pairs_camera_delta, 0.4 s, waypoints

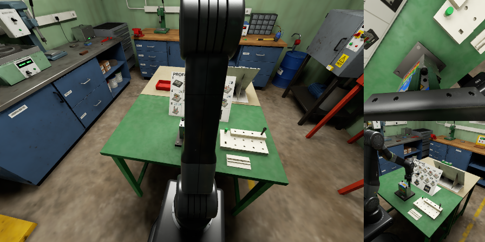R 113 -2 761, -1 72 69, 59 57 -58, 15. Base. Camera 1538, 0 -71 -70

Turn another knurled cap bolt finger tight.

position x=+0 y=+0 z=+0 rotation rx=-0.1 ry=+35.0 rz=+34.6 grip=-15 | base forward=+0 left=+0 turn_left=+0.0
